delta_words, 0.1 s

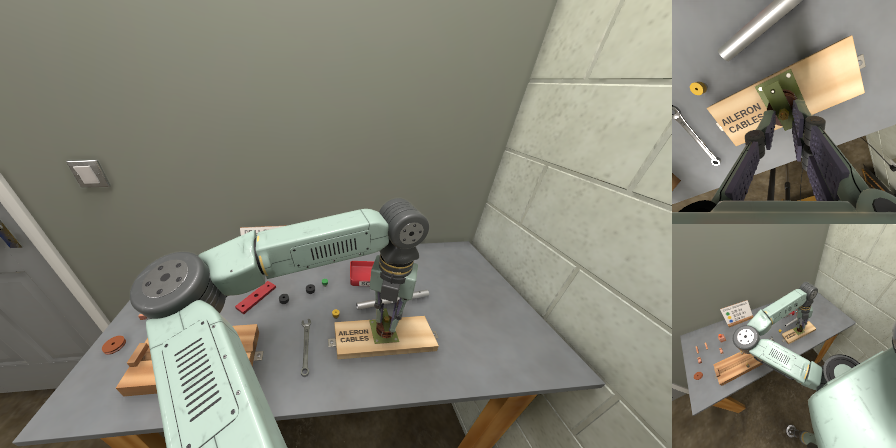R 115 460 362, 0 100 0, 93 0 -36, 20. Base. Camera 548, 0 51 86, 100 0 0

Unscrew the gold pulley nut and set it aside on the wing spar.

R left 2 away 2 cw 27
